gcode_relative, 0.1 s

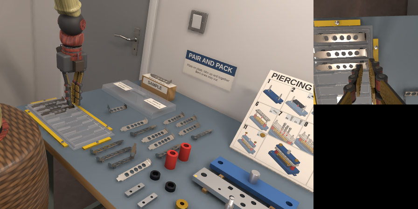R 417 196 39, 4 0 -100, 100 2 4, 13. Base. Camera -69 -593 485, 70 57 -42, 68 -72 16

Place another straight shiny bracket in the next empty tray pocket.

G91 G1 X0.2 Y0.2 Z3.1
